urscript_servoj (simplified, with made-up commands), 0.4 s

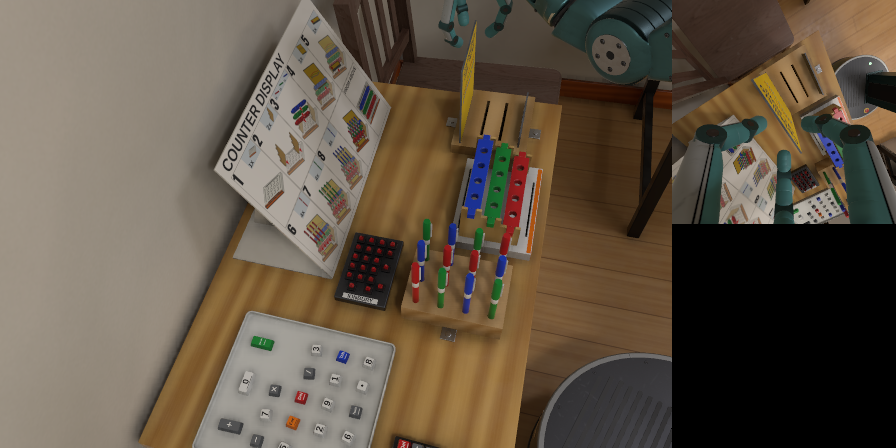R joints 18 55 55 -18 -77 -159, 645 -219 239, -9 -2 -100, -75 66 6, 47, tips 0 -32 153, 28 16 152, -28 16 153. Torso joints 709. Base. Camera 261 578 936, 40 -41 -82, -81 -58 -11
servoj([0.3055, 0.9618, 0.9549, -0.3069, -1.3450, -2.7745])
rq_move(174)
set_thumb([0.000, -0.032, 0.153])
set_index([0.028, 0.016, 0.152])
set_middle([-0.028, 0.016, 0.153])
set_torso([0.709])
set_base([0.000, 0.000, 0.0000])

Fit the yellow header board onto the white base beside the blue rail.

servoj([0.3070, 0.9588, 0.8809, -0.3171, -1.2630, -2.7499])
set_index([0.027, 0.016, 0.152])
